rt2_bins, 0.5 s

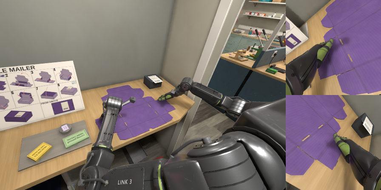R 569 -101 870, -18 -6 -98, 94 27 -19, 28, tips 56 104 74, 27 141 100, 5 152 103, -17 145 98, -39 122 87. L 517 292 872, -18 -12 -98, -96 -19 20, 28, tips 56 -104 75, 27 -141 101, 3 -154 102, -18 -145 97, -40 -120 89. Base. Camera 8 404 1454, 73 -37 -58, -39 -91 10

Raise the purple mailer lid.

0 87 114 128 128 129 131 184 128 128 128 128 128 128 128 128 128 128 128 128 128 128 128 82 114 128 129 128 132 183 128 128 128 128 128 128 129 128 128 128 128 128 128 128 128 128 128 128
